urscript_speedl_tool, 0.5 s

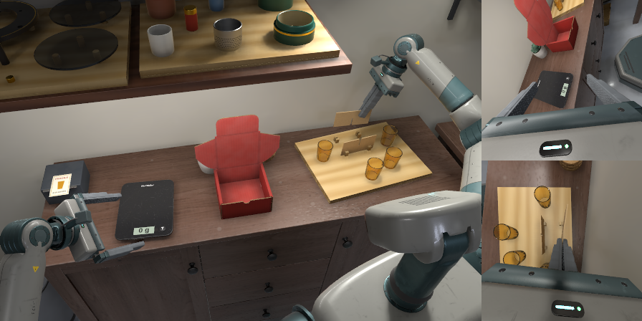R 413 822 1022, -34 94 -4, -14 0 99, 2. L -293 781 548, 45 66 60, 49 38 -78, 128. Base. Camera 961, -1 72 70, 100 1 0

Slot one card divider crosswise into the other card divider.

speedl(in_tool([0.008, -0.046, -0.008, -0.24, 0.00, 0.66]), a=5) # right
rq_move(254) # right
speedl(in_tool([0.000, 0.000, 0.000, 0.00, 0.00, 0.00]), a=5) # left
rq_move(0) # left
set_base([0.000, 0.000, 0.000])
